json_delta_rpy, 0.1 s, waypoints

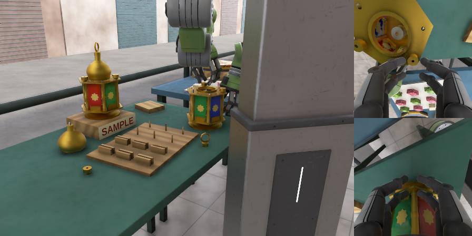R 393 -18 42, -13 35 -93, -93 -36 0, 17, tips 19 -17 147, 18 17 147, -18 16 147, -18 -17 146. L 431 44 166, 7 -11 -99, 80 60 -1, 30, tips 19 23 146, 18 -23 146, -18 -23 146, -18 22 146. Base. Camera -697 400 422, 92 -19 -34, -20 -98 0

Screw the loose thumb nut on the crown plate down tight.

{"right": {"position": {"x": -2.2, "y": -1.6, "z": -5.8}, "rotation": {"roll": -0.2, "pitch": 0.2, "yaw": 0.0}, "thumb": {"thumb_x": 0.0, "thumb_y": -0.1, "thumb_z": 0.0}, "index": {"index_x": 0.0, "index_y": 0.1, "index_z": 0.2}, "middle": {"middle_x": 0.0, "middle_y": 5.4, "middle_z": 3.0}, "ring": {"ring_x": 0.0, "ring_y": 0.1, "ring_z": 0.3}}, "left": {"position": {"x": 3.7, "y": 1.4, "z": -1.8}, "rotation": {"roll": 0.1, "pitch": 0.1, "yaw": 10.5}, "thumb": {"thumb_x": 0.0, "thumb_y": 0.1, "thumb_z": 0.0}, "index": {"index_x": 0.0, "index_y": -0.6, "index_z": -0.2}, "middle": {"middle_x": 0.0, "middle_y": -0.1, "middle_z": -0.1}, "ring": {"ring_x": 0.0, "ring_y": -0.4, "ring_z": 0.3}}, "base": {"forward": 0.3, "left": 0.2, "turn_left": 0.0}}
